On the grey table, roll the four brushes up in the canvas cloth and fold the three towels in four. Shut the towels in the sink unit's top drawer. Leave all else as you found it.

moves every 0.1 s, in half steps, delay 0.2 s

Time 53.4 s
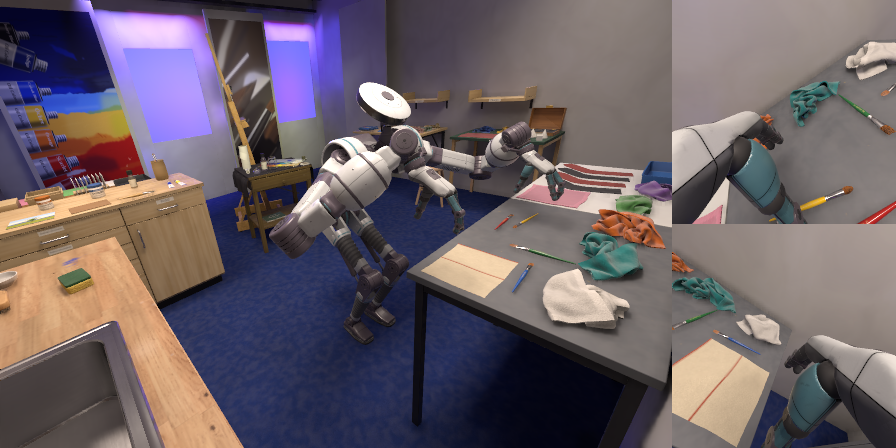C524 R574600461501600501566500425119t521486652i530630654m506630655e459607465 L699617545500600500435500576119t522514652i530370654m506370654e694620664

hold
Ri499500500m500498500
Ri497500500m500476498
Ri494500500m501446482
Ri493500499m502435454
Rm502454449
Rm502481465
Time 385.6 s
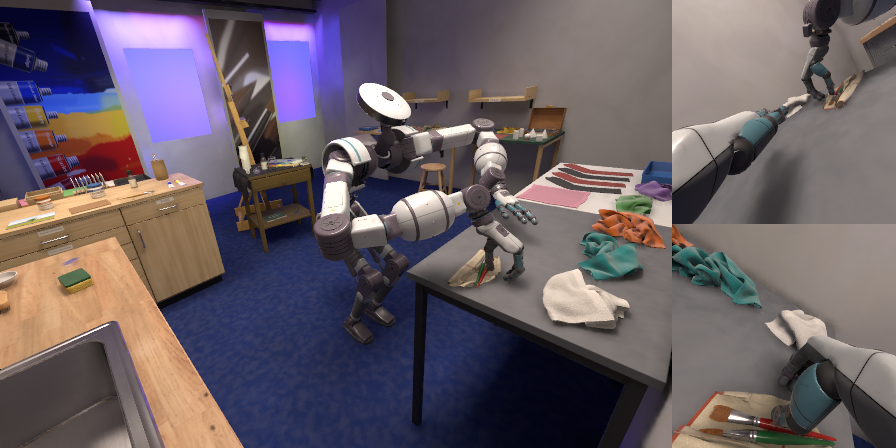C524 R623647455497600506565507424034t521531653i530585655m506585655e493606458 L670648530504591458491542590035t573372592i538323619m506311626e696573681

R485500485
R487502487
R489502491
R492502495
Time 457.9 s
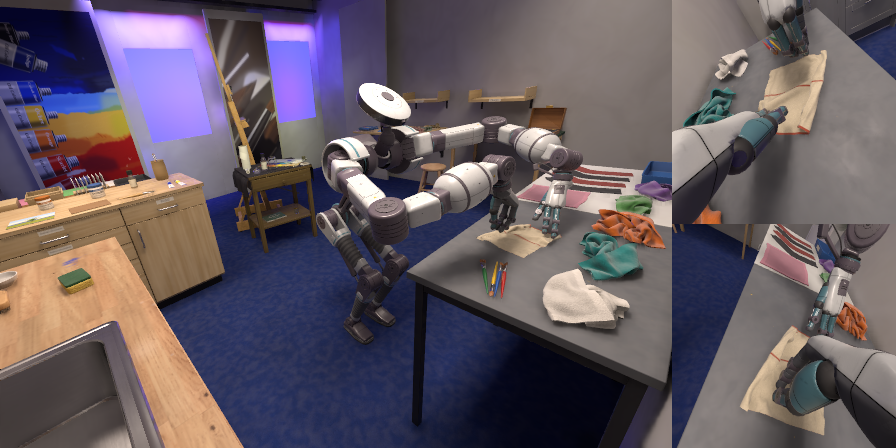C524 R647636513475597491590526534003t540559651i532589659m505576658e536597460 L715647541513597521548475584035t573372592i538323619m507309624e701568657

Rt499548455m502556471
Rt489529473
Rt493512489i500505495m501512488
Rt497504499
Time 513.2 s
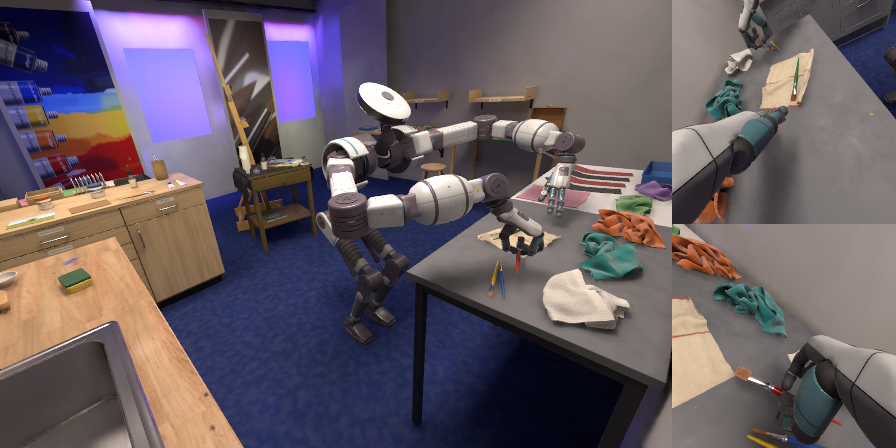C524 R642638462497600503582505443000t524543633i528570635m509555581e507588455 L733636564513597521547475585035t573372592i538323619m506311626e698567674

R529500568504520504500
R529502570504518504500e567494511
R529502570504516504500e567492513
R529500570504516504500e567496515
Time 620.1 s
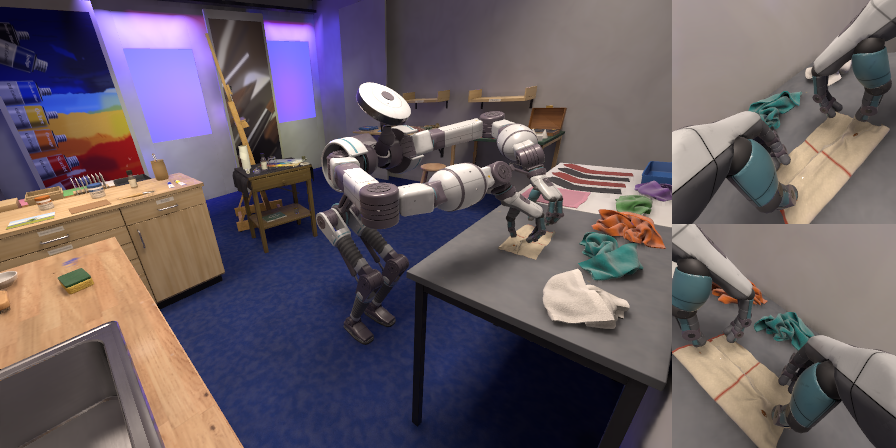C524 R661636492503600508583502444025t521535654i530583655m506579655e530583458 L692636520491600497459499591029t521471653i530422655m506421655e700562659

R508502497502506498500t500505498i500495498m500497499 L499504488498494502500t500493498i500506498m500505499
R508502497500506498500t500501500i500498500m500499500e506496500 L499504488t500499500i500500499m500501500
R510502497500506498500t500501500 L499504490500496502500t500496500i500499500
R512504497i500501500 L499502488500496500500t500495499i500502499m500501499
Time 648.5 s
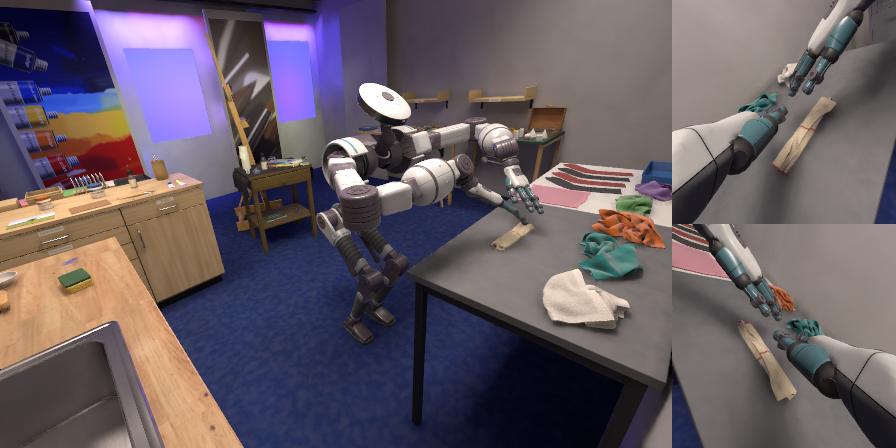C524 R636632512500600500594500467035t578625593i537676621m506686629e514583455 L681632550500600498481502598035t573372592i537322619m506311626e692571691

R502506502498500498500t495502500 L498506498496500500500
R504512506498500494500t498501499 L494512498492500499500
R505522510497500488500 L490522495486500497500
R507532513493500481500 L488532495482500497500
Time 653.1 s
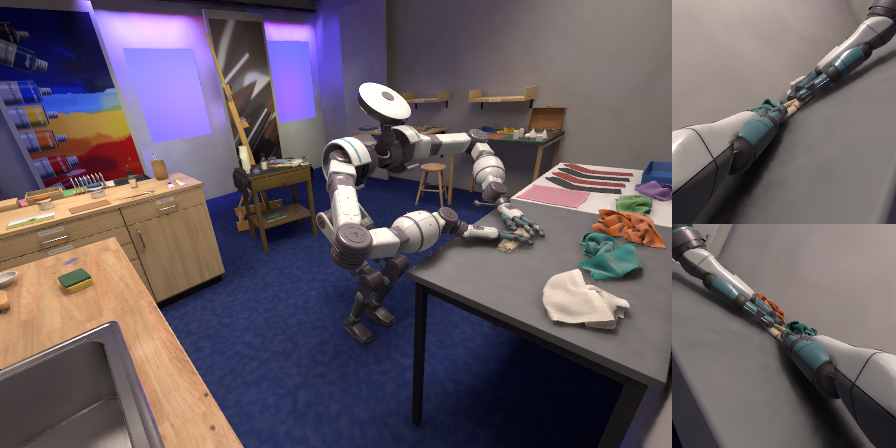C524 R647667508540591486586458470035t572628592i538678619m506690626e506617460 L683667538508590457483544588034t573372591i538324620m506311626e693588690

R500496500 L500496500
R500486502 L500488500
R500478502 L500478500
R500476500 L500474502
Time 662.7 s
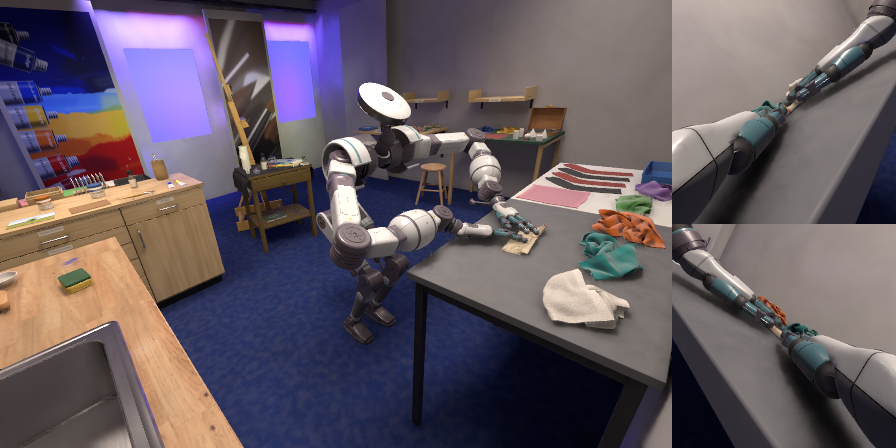C524 R643666513540591486586458470035t572628592i538678619m506690625e504618460 L679666542508590456483544588035t573372591i538323619m506311626e691588695

R498480504e502488496 L498482504
R500464500e504478494 L498464500
R500458500e505474492 L498456500
R500468500 L500468500
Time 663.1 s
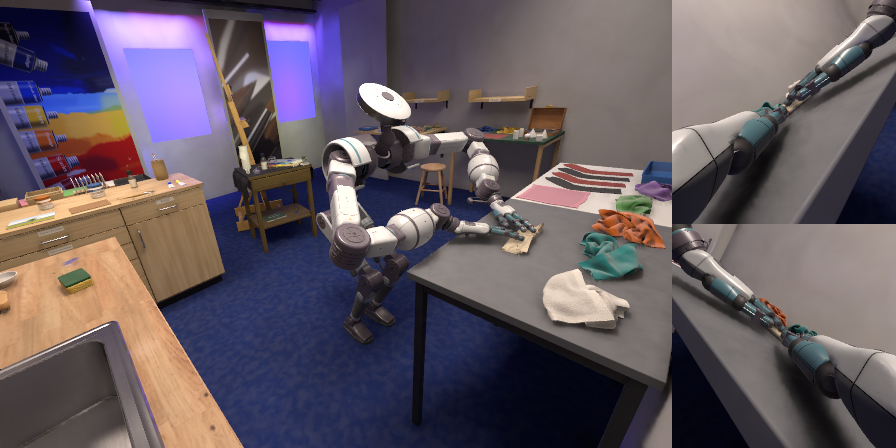C524 R642664515540591486585458470035t572628592i538678619m506690625e504617460 L678664544508590456483544588035t573372591i538323620m506311626e690587696

hold
hold
hold
R502492496502500502500 L502492498504500500500
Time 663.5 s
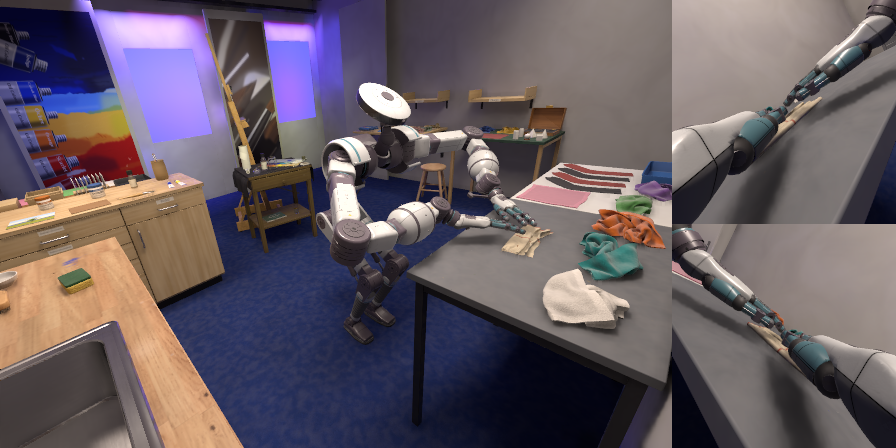C524 R642658515540591486586458470035t572628592i538678619m506690625e505613459 L677658544508590457483544588035t573372591i538323620m506311626e689585698

R502482494504502506500 L506480494508498503500
R507468486505504512500 L511466491514496503500
R509458483507506519500 L515458487518494505500e514460475
R512446477508508523500 L517446483524492506500e517454461
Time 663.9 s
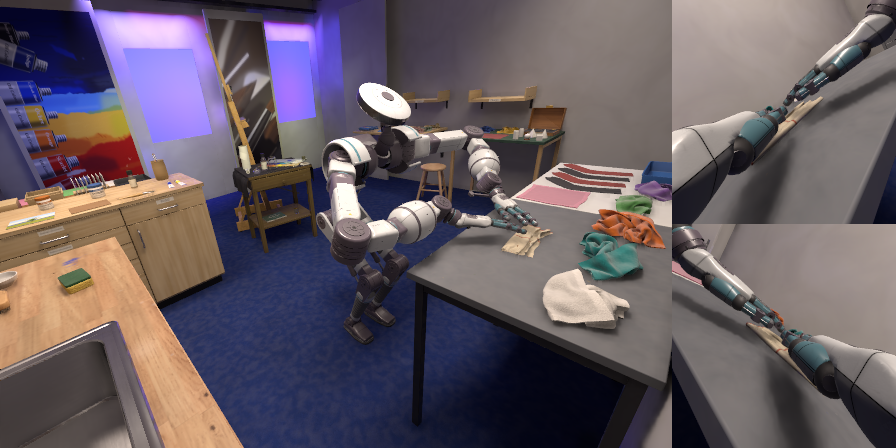C524 R642657514538592487586460469035t572628592i538678619m506690625e506611459 L678657544507591459482542589035t573372591i538323620m506311626e690584697

R512438473510508527500 L519436481528490506500
R514434471512510529500 L519434481529492508500
R514436473512510527500e542426495 L521436482529492508500e516442445
R512442475510508525500e534434496 L519442481527492508500e516452447
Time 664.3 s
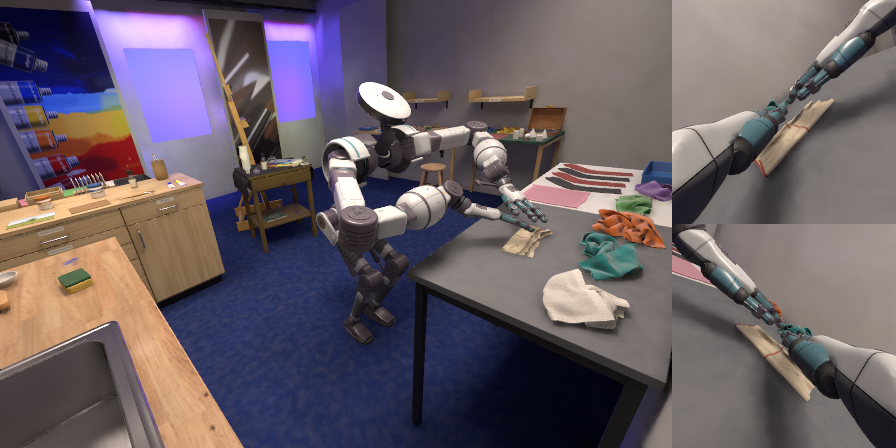C524 R644645509520598492590478461035t572628592i538678619m506690626e514595456 L682645541505597477475524594034t573372591i538323620m506311626e694573688

R510450479509506521500e528448500 L515450485524492506500e513470455
R507462484507504515500e524464504 L509464489516494505500
R505476490503504510500 L507476492510496503500
R502488494 L504488496
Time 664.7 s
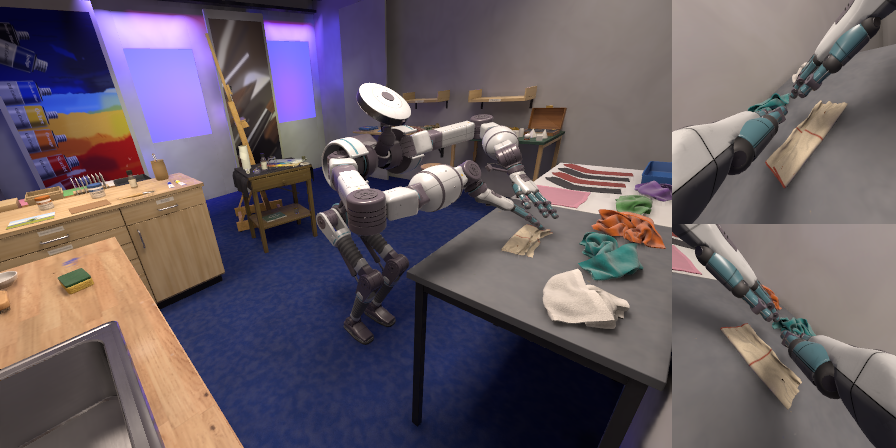C524 R645633504503600499589496455035t572628592i538678619m506690625e520584456 L686633538501600495469505595034t573372591i538323620m506311626e696566679

L502496500502500500500
R500500500500500500500 L500500500
hold
hold
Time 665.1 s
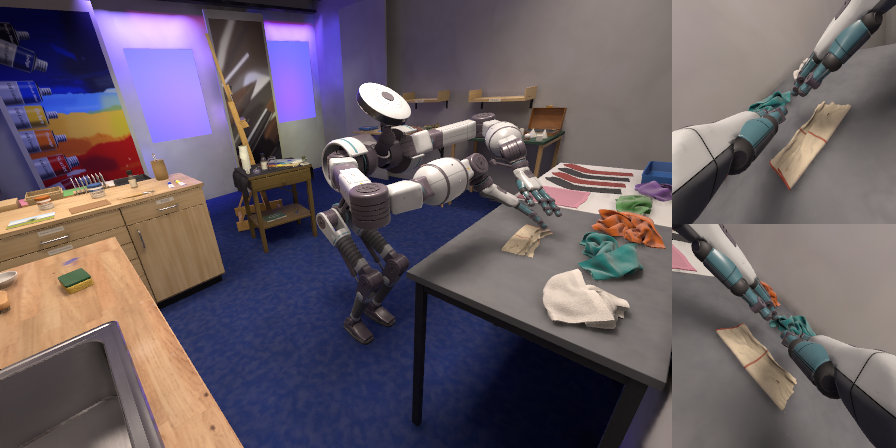C524 R646631503500600500589500454035t572628592i538678619m506690625e522582456 L686631538500600498468502595034t573372591i538323620m506311626e697564677

hold
Lt504502501i499502502
Lt520520513i497512513m500508508
Lt526555535i495524522m500524518
Lt501589553i494534526m500541524
Lt450607549i495532519m500540518
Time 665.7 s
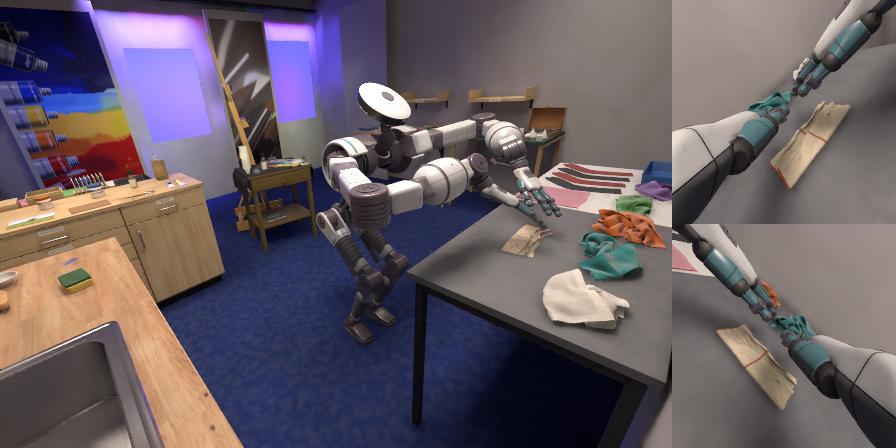C524 R646631503500600500589500454035t572628592i538678619m506690625e522582456 L686631537500600498468502595037t580377595i537327624m506313628e697564677

Lt427588525i497523511m500533509
Lt449550505
Lt480523496
Lt489508497
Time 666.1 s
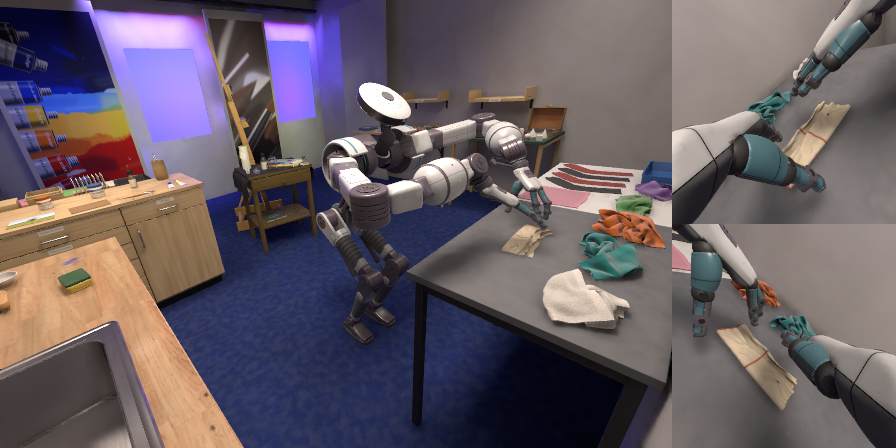C524 R646631503500600500589500454035t572628592i538678619m506690625e522582456 L686631538500600498468502595106t550492656i530370653m506362654e697564677

Rt504498502i499498503m500499501 Lt492503499
Rt523477514i497488513m500492508
Rt526443536i495473524m500476519
Rt499410553i494463527m499459524
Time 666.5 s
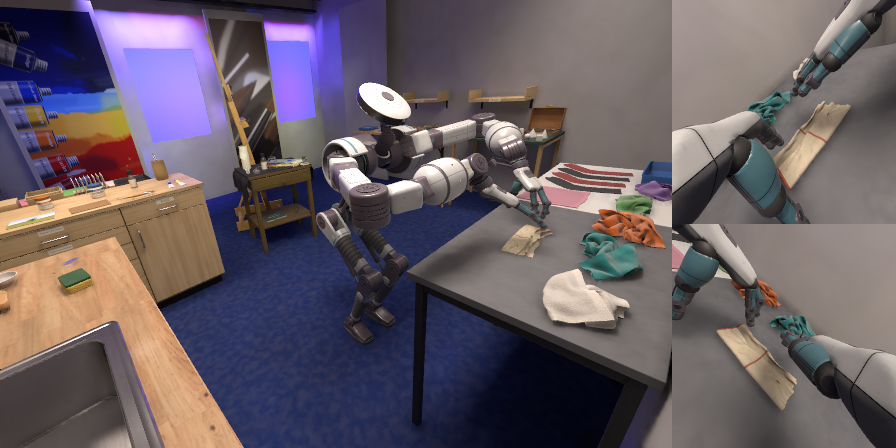C524 R646631503500600500589500454036t576626593i537676621m506689626e522582456 L686631537500600498468502595119t522514652i529375655m506370654e697564677

Rt446394547i495466520m499459518
Rt431416525i497479510m500467509
Rt451454505
Rt480478496
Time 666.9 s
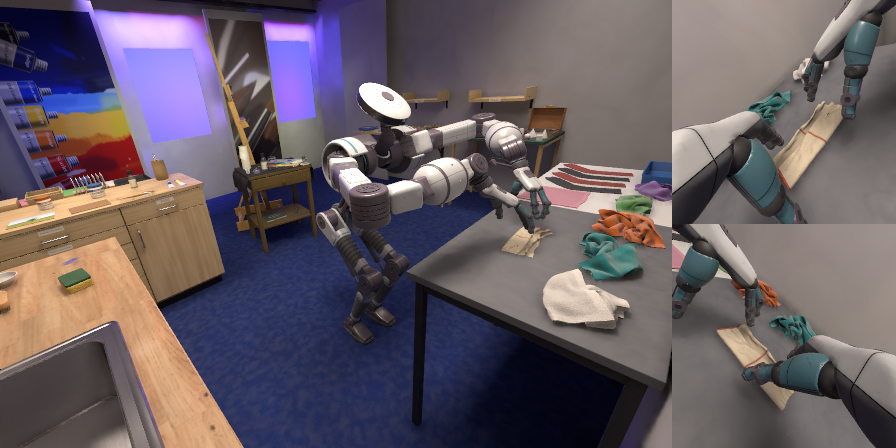C524 R646631503500600500589500454087t578536649i531639650m506648651e522582456 L686631538500600498468502595119t522514652i529375655m506370654e697564677

Rt488491497
Rt491501500i500495501m500498500 Lt500494501i500498499m499502500
R502502498502500500500t494508501i500491501m500495500 L500500498t500491501i500502499m499505500
R506502496504502502500t498511501i500489501m500492500 L502500494502498502500t499489501i500504499m500508500
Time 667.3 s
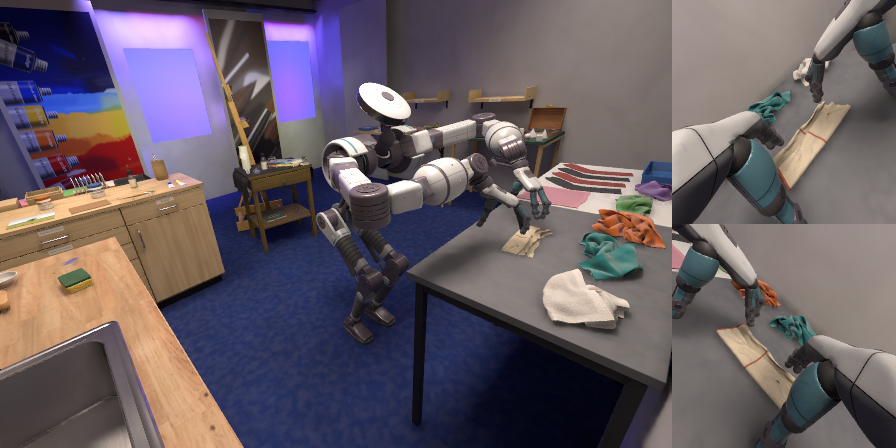C524 R646631503500600500589500454119t527487652i530630653m506631654e522582456 L686631537500600498468502595119t522514652i529375655m506370654e697564677

R511502493504504504500t500510500i500490500m500490500 L505502488504498504500t499490500i500507499m500510500
R515502491506504504500t500510499i500490500m500489500 L505504484506496506500t500490500i500508499m500511500
R519504487508504505500t500510500i500490500m500489500 L507504480508496507500t500489500i500510500m500511500
R523504486510506507500t500510500i500490500m500489500 L508502476510494507500t500489500i500510500m500511500
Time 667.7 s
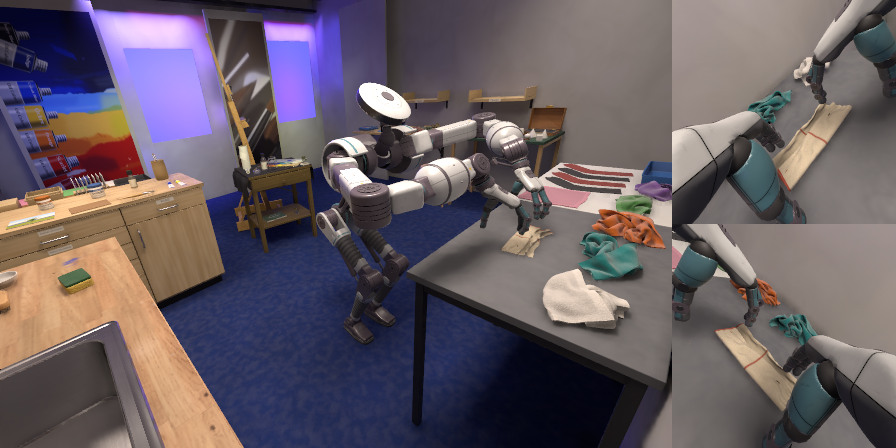C524 R647631503498600502588503453097t522500654i530615655m506620654e523582456 L687631536498600500467500594098t521500653i529383655m506380654e697564674

R525504486510506507500t500510500i500490500m500490500 L508502475509494509500t500489500i500510500m500510500
R525504486510506507500t500510500i500490500m500490500 L510504473507494509500t500489500i500510500m500510500
R523506486510508507500t500510500i500490500m500490500 L510504475507494509500t500490500i501510500m500511500
R523504486510508507500t500509500i500489500m500489500e524498506 L508502475507494509500t500491500i501511500m500511500
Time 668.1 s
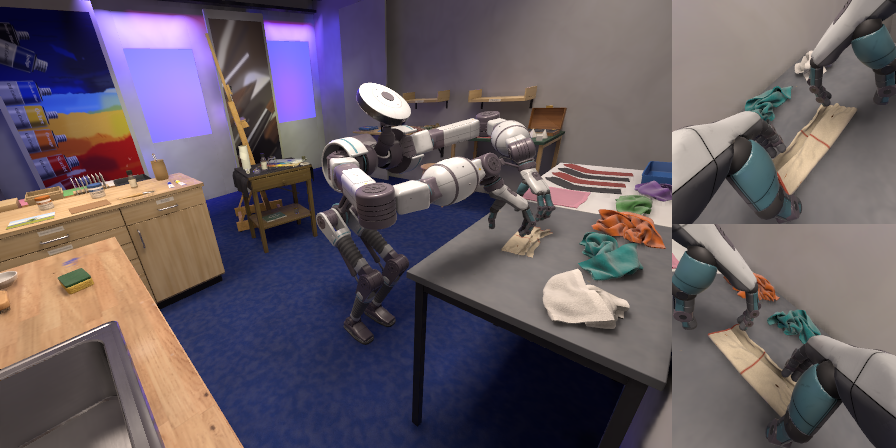C524 R652632500494599509586510450071t521513653i529602655m506606654e528583457 L688632531492599506463491593071t521486653i529396654m506394654e699562665

R523504486510506507500t500509500i500489500m500489500e524496506 L508502475507494509500t500492500i500511500m500511500
R523504486510506507500t500509500i500489500m500489500e520498505 L508504475509496509500t500492500i500511500m500511500e501486458
R523506486512506507500t500509500i500489500m500489500 L510506477509496509500t500491500i500511500m500511500e503488460
R523504486510506507500t500510500i500489500m500489500 L510504475507494509500t500491500i500511500m500510500e503492462
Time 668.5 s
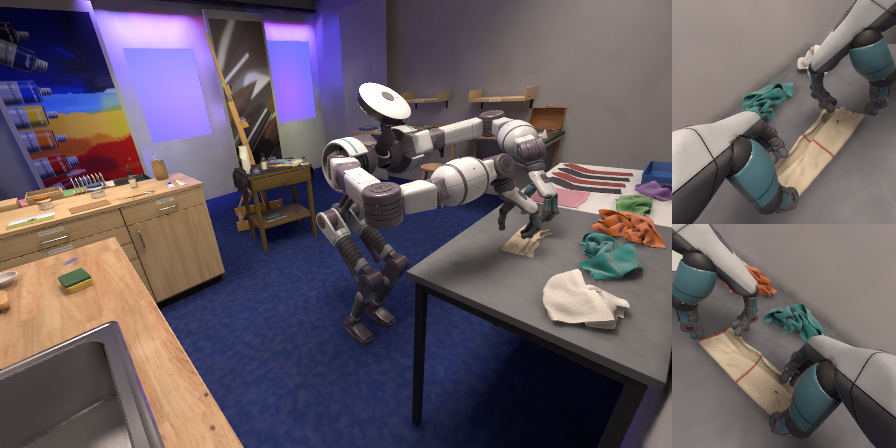C524 R656633498490598516583517447048t521523653i529590655m506594654e532583458 L689633527486598510461485591048t521476653i530408654m506406654e700560659

R523504486510508507500t500510500i500495500m500489500 L508504475507494509500t500490500i500510500m500510500e503496462
R523506486510508505500t500509500i500496500m500495500 L508504475507494509500t500492500i500505500m500505500e501494458
R523506484510506505500t500504500m500495500 L510504475509494509500t500497500i500503500m500505500
R523506484510506507500t500501499m500499499 L510504475509494509500t500501500i500501500m500501500
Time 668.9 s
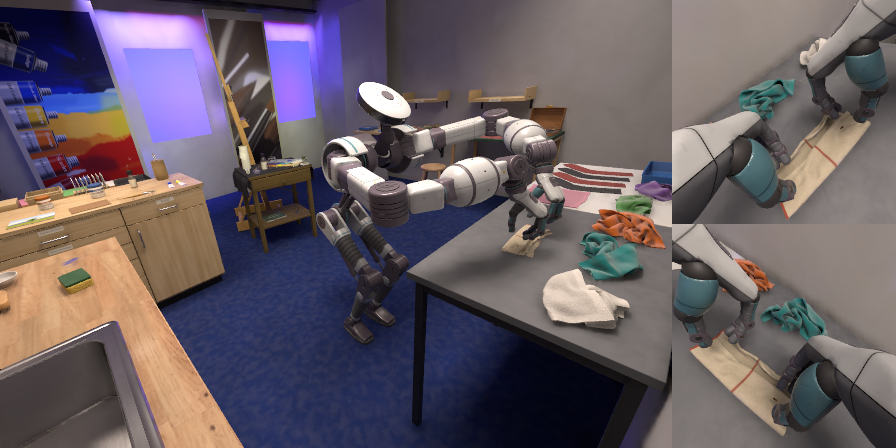C524 R660634495486596524579526444023t521535653i529577655m506580655e537583460 L691634522479596516459476588023t521465653i530422655m506420654e700558651

R525500486510506507500t500506498i500495498m500496499 L508502473507494509500t500496499i500504499m500502500
R523504488510506507500t500501500i501500500m500499500 L508504476507494509500t500499500i500501500
R523506486510506507500 L508504476507494509500t500498500i500501500
R523506486510508507500i500502501 L508504475509494509500i500498500
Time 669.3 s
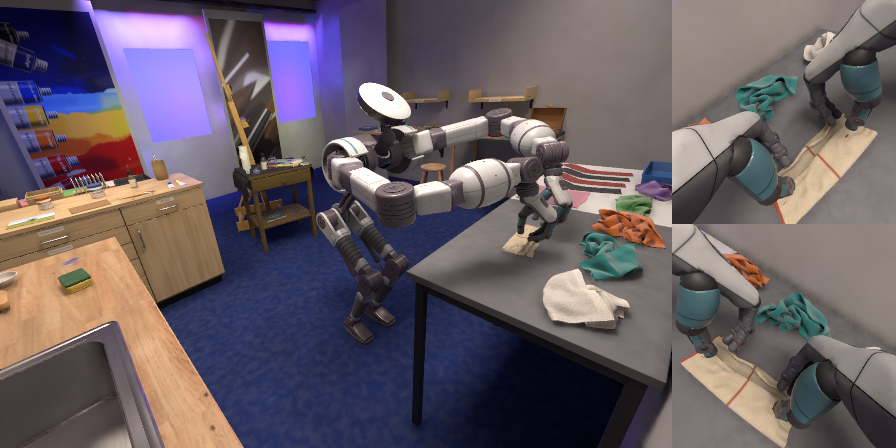C524 R666635492482593533575534443011t522542652i529573654m506575654e543585462 L692634516470593521457467584014t522460653i530426654m506424654e700558640

R523506486510508507500 L510506475510494507500i500499500
R523506486510506507500 L510506475508496507500
R521506487510506507500 L508504478505496508500
R517504489508506505500 L505502482506496506500
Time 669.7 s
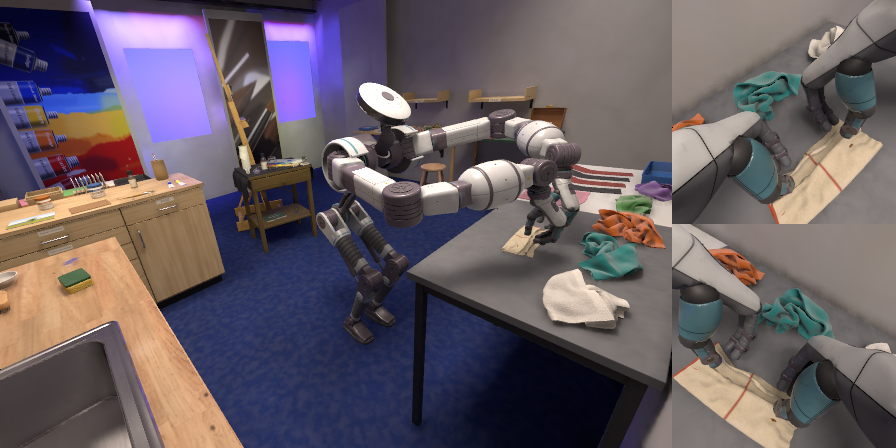C524 R670636490479589541570542442014t521540653i530575655m506575654e549586464 L694635511464590526455459580014t522459653i530425654m506425654e700559632

R513504493 L505502486506496504500e496494478
R509502493502502502500 L503502490
L500500494
L502500498500500500500
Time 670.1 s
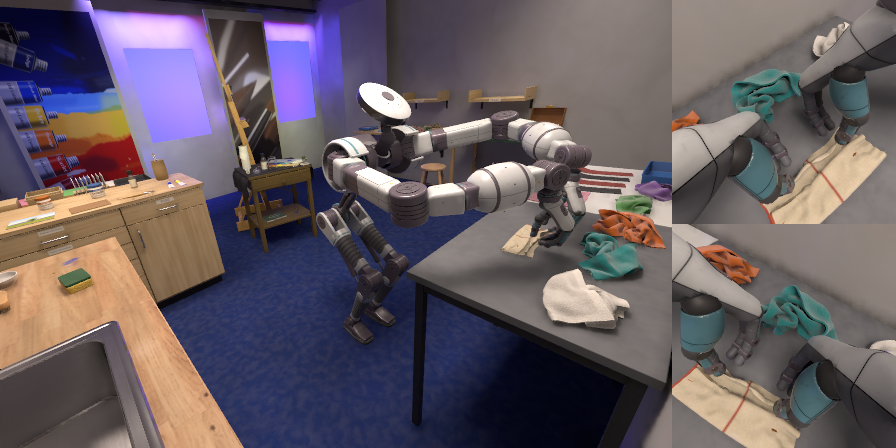C524 R674637488478586545567547442014t521540653i530575655m506575654e553587466 L695636508459587529455454577014t522459653i530425654m506425654e699559626

hold
hold
R494504502494500496500t500502500i500498500m500499500 L501506510494502496500t500499500i500501500m500501500
R488510503489500491500t500505500i500495500m500496500e479496488 L503510518491504491500t500495500i500504500m500504500
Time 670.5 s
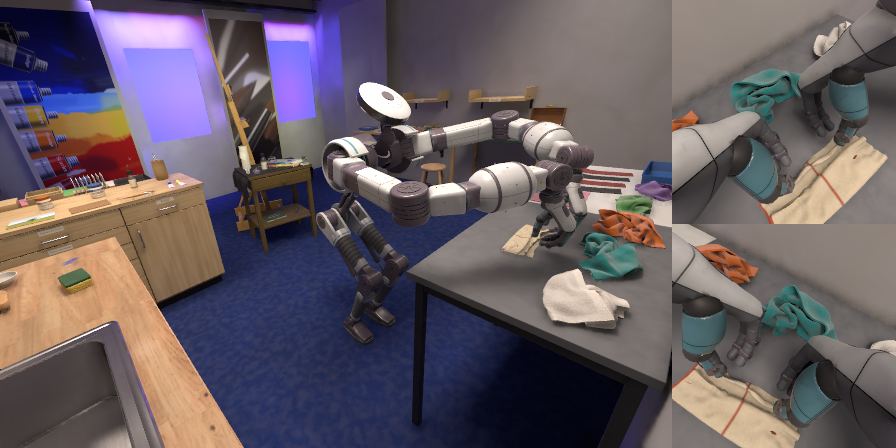C524 R674637487478586546566548442014t521540653i530575655m506575654e553587466 L695636507459587529455454577014t522459653i530425654m506425654e699559626

R486512505485500491500t501508498i500494498m500498499e469492486 L502512524487504489500t500492498i500504499m500502499
R486510505485498491500t500501500i500498500m500499500 L502512522487504489500t500499500i500501500m500501500
R486512505485498491500t499500500i500499500 L504514522487504489500t500499500i500501500
R486514503485500489500t500509497i500494498m500497499 L505516520487506489500t501490497i500507498m500504499
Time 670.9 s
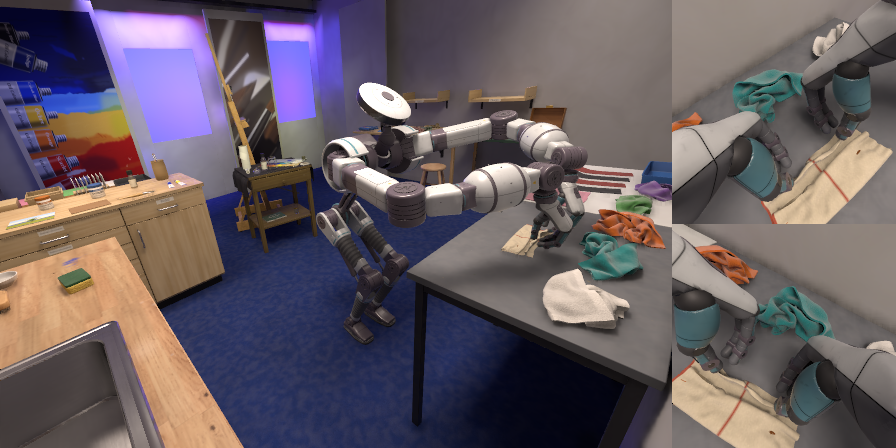C524 R672639488482591538568539439004t522546652i530570654m506572654e548586464 L696638511465591523455462581005t522454652i530429654m506427654e700560634

R486514503485500489500t500499500i501500500m500499500 L502516522487506489500t500501500i500500501m500501500
R486514503487498491500t500501500i500499500 L502516522489504489500t500498500i500501500m500501500e501504540
R488518505t501505499i500496499m500498500 L499518518492502493500t501492498i499505498m500503499e500500528
R491524509498500498500t502514495i499491496m500496498 L493522510496502498500t500502501i500501500m500500501
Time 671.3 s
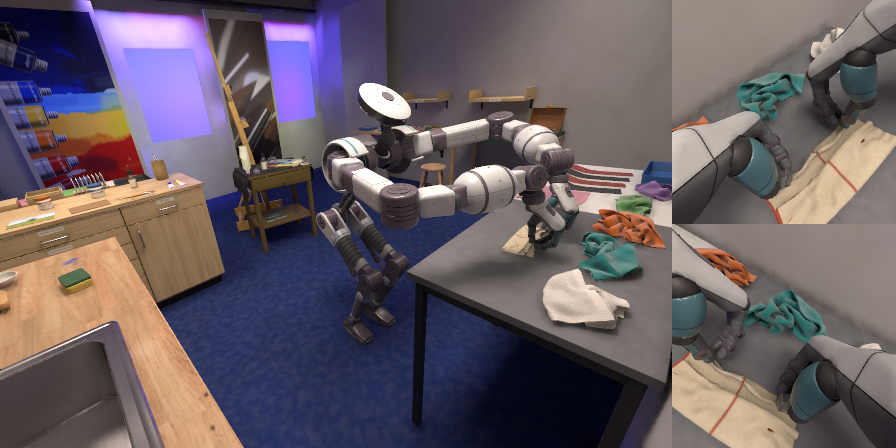C524 R670641488488595529571528436000t522549651i530567653m506571654e544587462 L697641514473595517455472585000t522450651i530432654m506429654e701562641

R496522506t500497501i500503501m499500500 L496522506t499506502i500497501
R498512502t499494502i500505501 L498514502
R498506502i500504501 L498508502
R496506504 L496506504
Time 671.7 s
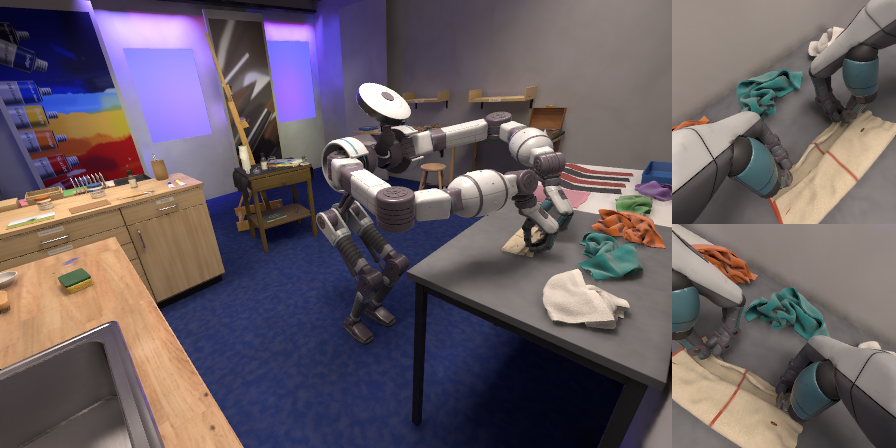C524 R668646489491596526572524435000t522550652i530568654m506570653e541589461 L696645517476596514456477587003t521453653i530430654m506429655e701563645

hold
hold
hold
R500502502494500496500 L500504502494500496500
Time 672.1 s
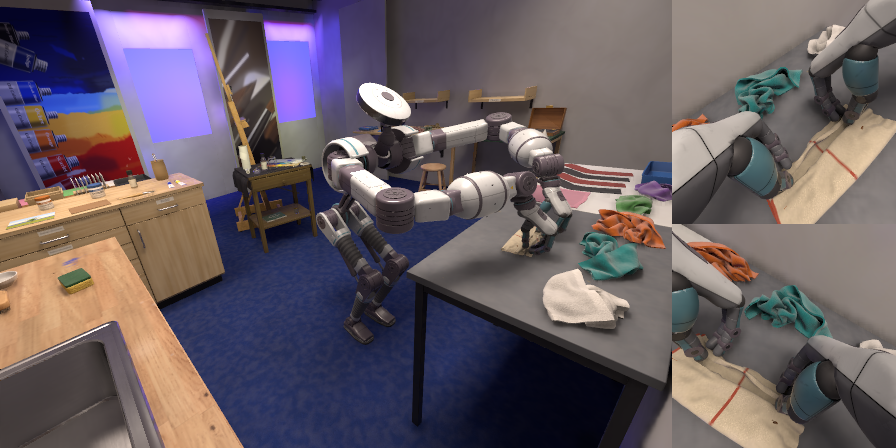C524 R667647489491596526572524435004t521546653i530571654m505571654e541589461 L696646517476596514456477587005t521455653i530429654m506429655e701563646

R498504504489500491500m501500501 L498504504489500491500
R496504506487500489500 L498504506487500489500m500499500
R496504506487500489500e486496495 L498504506487500489500
R498506506487500489500m500501501 L496506504487498489500m500498500
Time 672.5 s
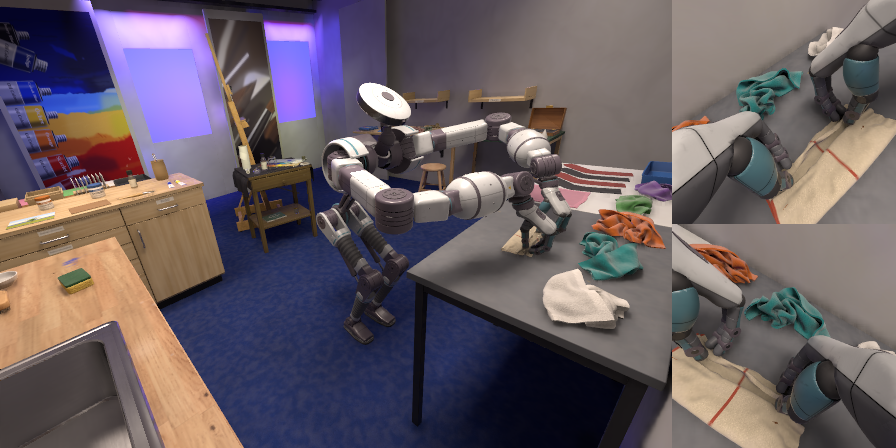C524 R667647489494598521573518434004t521546653i530571654m506570654e539590460 L696646517480598509455483588005t521455654i530429654m506430654e701564649

R498506506487500489500 L496506504487498489500
Rm500502501
Lm500498502
Rm500502501
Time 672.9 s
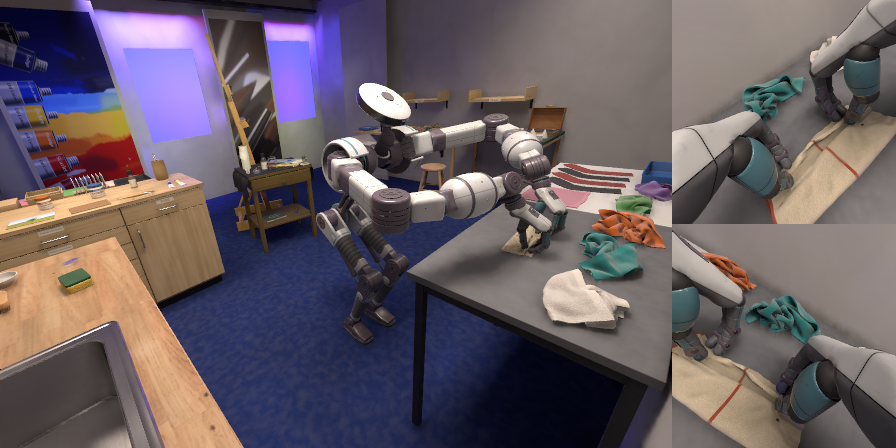C524 R667647490501599512574507433004t521546653i530571654m506569654e537589460 L695647518487599501453493588005t521455654i530429654m506430653e701565653

hold
Rt500498500i500501500m499504501 Lm499497502
R500504502500500498500t500495500i500505500m499508501 L498504502498500500500t500504500i500496500m499492502
R498504504t500492500i500507500m499512501 L498504504t500507500i500493500m499488502
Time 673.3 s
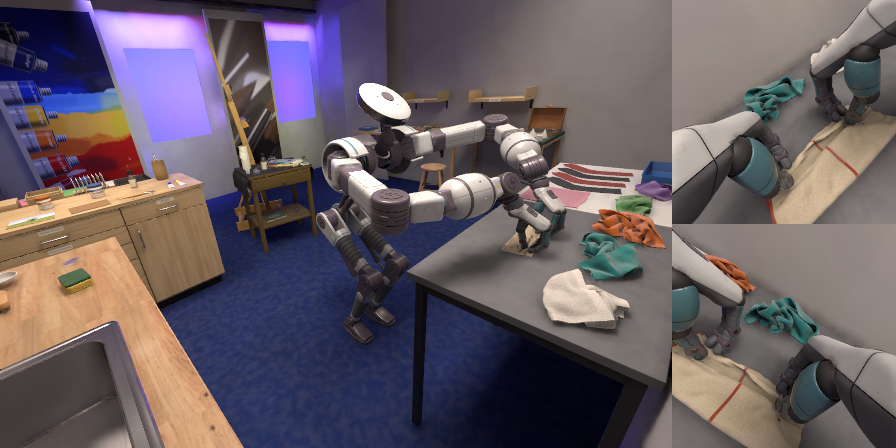C524 R667647490502599511574506433004t521546653i530571654m506570654e537589460 L695647518488599499453495588005t521455654i530429654m506430654e701565654

R496504504498500498500m500513502 L498504506498500500500m500487501
R496504504498500498500t500495500m500511502 L498504506498502498500i500496500m500488502
R496504504498500498500t500498500m500508502 L498504506498502498500m500491502
R496504504498500498500 L498504504498500498500m500493502e499498510
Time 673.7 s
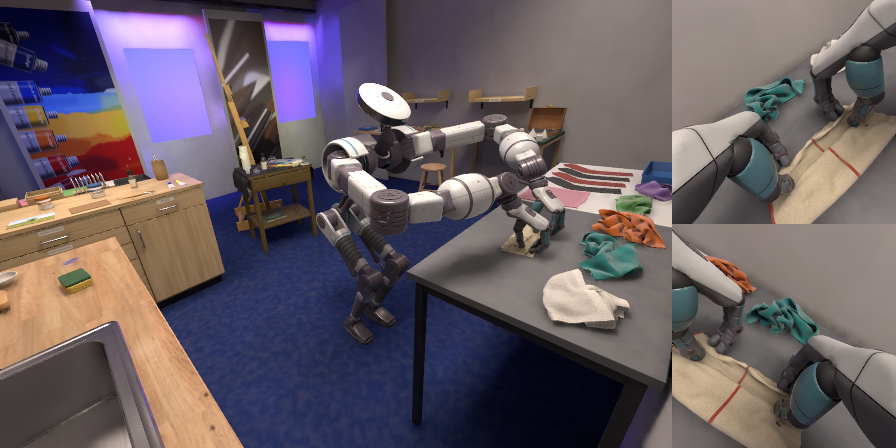C524 R666647491504599510574504433019t521539653i530577654m506578654e536590460 L695647519489599498453497588018t521461653i530423654m506422654e701566656

Rt501502500m500504501 Le500498504
Rt501506499i500498499m500499500 Lm500496502
Rt501511497i500494498m500496499 L500506500
R502504500t501513496i500493498m500495499 Lm500498502
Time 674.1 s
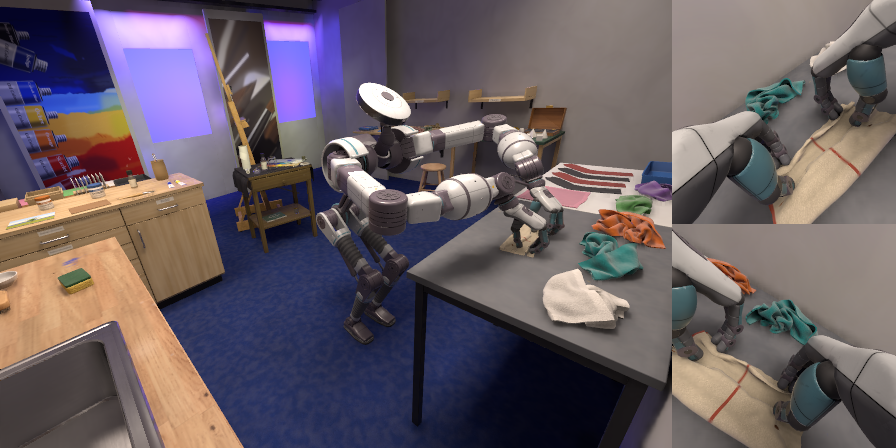C524 R665647491505600508574502433022t521538653i530578654m506582654e535590459 L694647520491599496453499588021t521461653i530422654m506418654e701566657

Rt501509498 L500506500500500502500m500499502
hold
Ri500498500m500498500 Lm500499502
Ri500499500 Lm500500501
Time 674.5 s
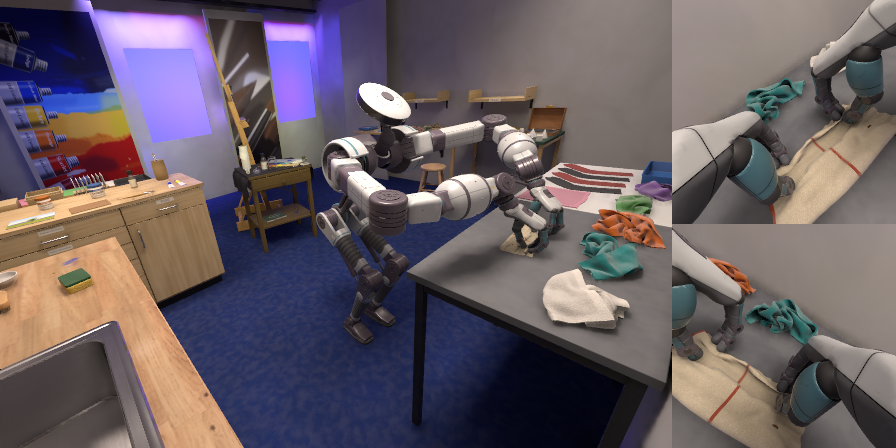C524 R665647491505600508574502433002t523551650i530571652m506578653e535590459 L694647520490599496453499588021t521462654i530422654m506419655e701566657

R500502500500500500500t500498500i500500501m500500501 L498508502t500504500i500497500m500496501
R496502504t499490502i500507501m500505501 L496508506t500507500i500493500m500492501
R494502506498500500500t499480503i500515502m500511501 L495508508500500500500t500510500i500491501m500488501
R494504506t499478503i500517501m500512501 L495508508t500508500i500492501m500487501
R496504504t499484502i500511501m500510502 L496506506t500506500i500496500m500488501
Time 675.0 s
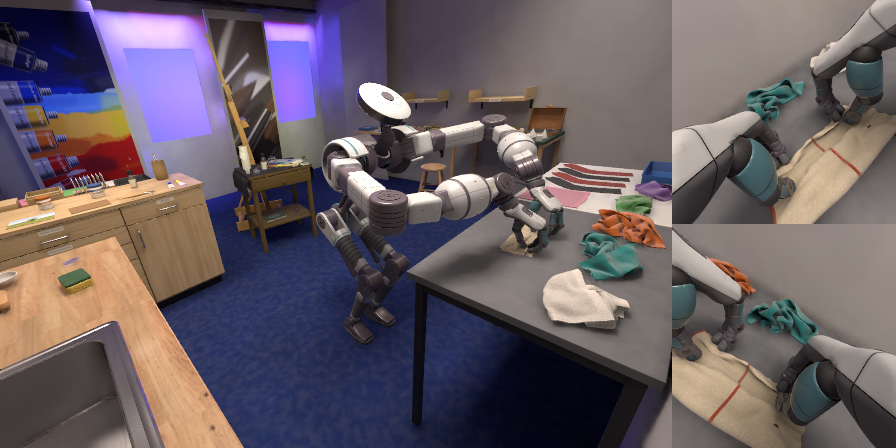C524 R665647492505600508574502433011t522546651i530575653m506579653e535590459 L694647520491599496453499588029t521466653i530417654m506416655e701566658

R496504504500500498500t499489500m500508501 L498506506m500490501
R496504504t500493500 L498506506t501503500
R496504504498500498500m500506502 L498506506500500500500
R498504502m500505502 L498506504
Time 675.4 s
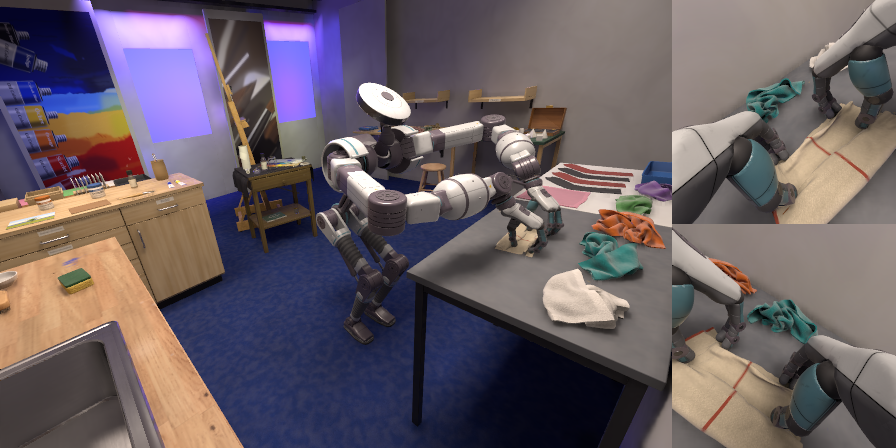C524 R664647493506600507574501433040t521527653i530589655m506587654e534590459 L693647521491599495453500588043t521473653i530411655m506408654e701567659

Rt500499500 Lm500498502
Ri500499500 Lt500497500i500502500m500499501
Rt500505499i500497499m500499500 Lt500493499i500504499m500502500
Rt500510499i500494499m500498500 Lt500489498i500507499m500503499
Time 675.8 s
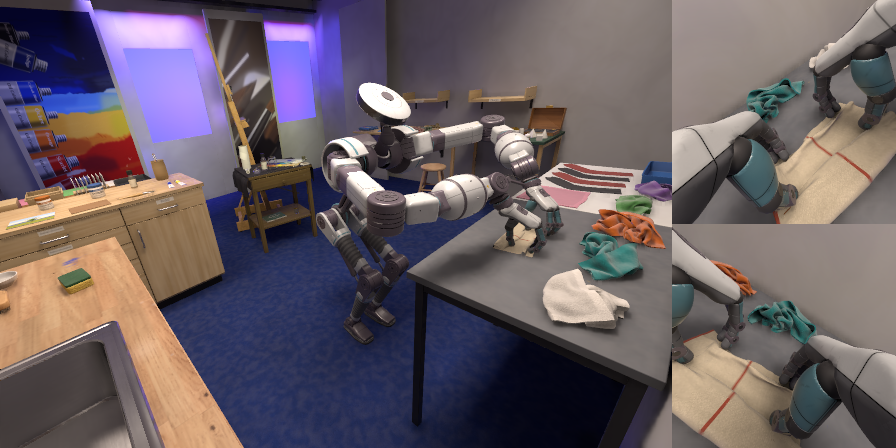C524 R663647494507600506574499433046t521524653i530589655m506590654e534591459 L693647522492600495453501588046t522474653i530411655m506405654e701567660

Rt501513498i500493498m500496499 Lt500491498m500504499
Rt501510499i500494499 Lt500494499i500504499
Rt500494501i500506501m500500501 Lm500504500
Lt500501500i500500501m500502500
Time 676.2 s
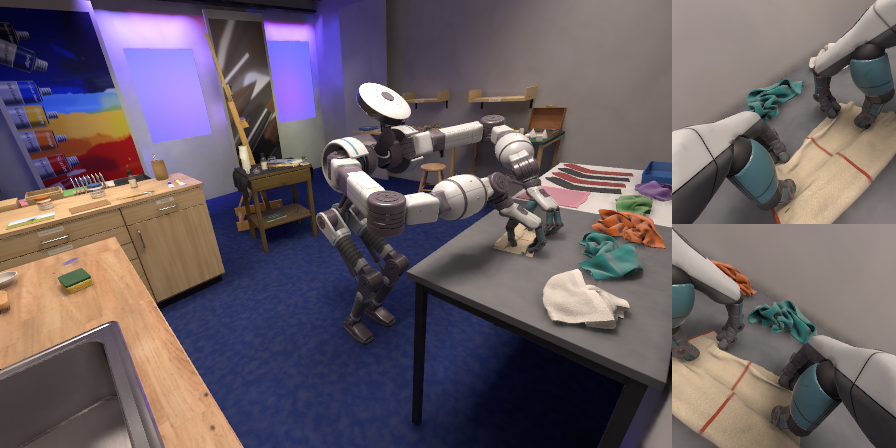C524 R663647493507600506574499433033t522533652i530583653m506589654e534591459 L693647522492600495453501588032t522464652i530418654m506407654e701567660

Lt500503501i500499501
Rm500502501 Li500499501
Lt500503501i500499500m500501501
hold
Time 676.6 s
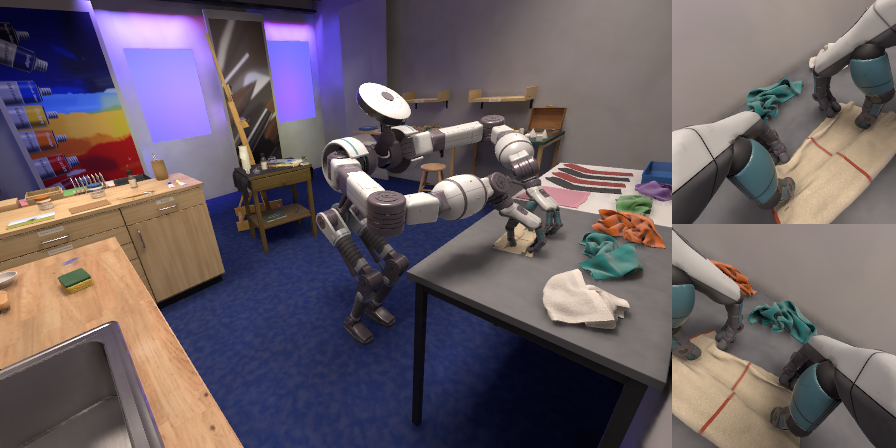C524 R663647493507600506574499433040t522528653i530589654m506589654e534591459 L693647522492600495453501588030t522464652i530418654m506409654e701567660

Rt500498500i500502500m500504501
R498506502t500494500i500506500m500508501 L500506504t500505500i500496500m500499500
R496506504t500492500i500508500m500513501 L498506506t500511501i500489501m500495501
R496504504m500513501 L497506508t500514500i500486500m500494500
R496504502t500495500m500512501 L497506508t500511500i500490500m500495500
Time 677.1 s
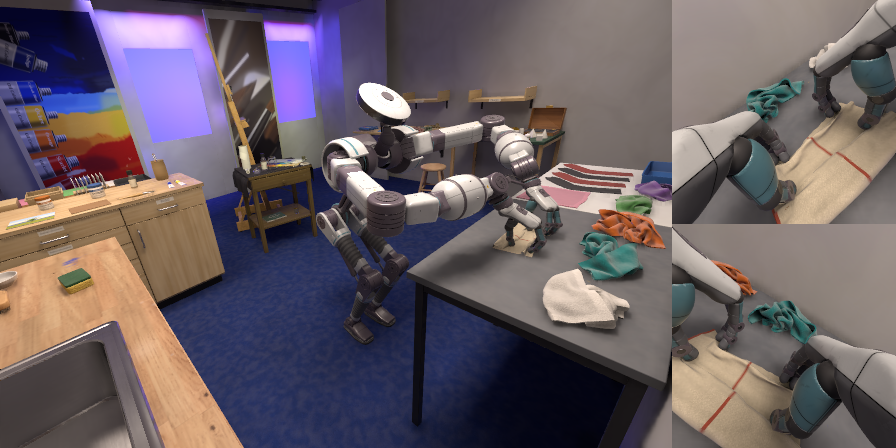C524 R662647494507600506574499433051t522522653i530595654m506593654e533591459 L693647523492600495453501588041t522471653i530413655m506407654e701567661

R498506502m500509501e500496500 L498506506m500496500
R498506502t500499500 L498506504m499497501
Rm500505501
L500506502
